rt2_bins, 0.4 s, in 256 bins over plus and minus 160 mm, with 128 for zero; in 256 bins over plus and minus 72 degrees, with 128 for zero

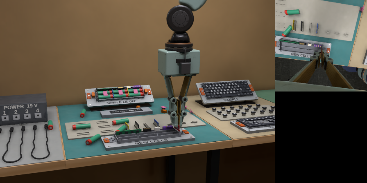R 650 -236 63, 0 0 -100, -100 -1 0, 2. Base. Camera 1064 738 421, -26 -93 -24, -96 27 0

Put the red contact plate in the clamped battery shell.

0 128 129 121 128 128 128 255 128 128 128
